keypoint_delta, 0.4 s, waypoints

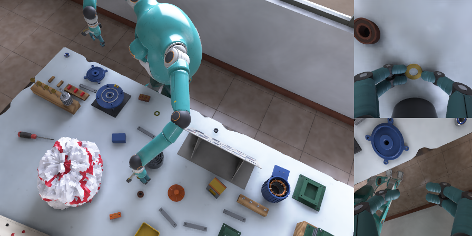R -442 1375 1241, 0 100 0, -66 0 75, 47, tips 0 -33 129, 12 31 130, -12 31 130. L -145 1529 430, -1 100 0, -74 -1 67, 26, tips 0 24 130, 12 -20 131, -12 -19 130. Base. Camera 1529, 3 89 46, 100 -4 0

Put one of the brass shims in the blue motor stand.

R500500500503500496497500503t500500500i500500500m500500500 L500495500511500490489500510t500497498i500504499m500502500 B500500500
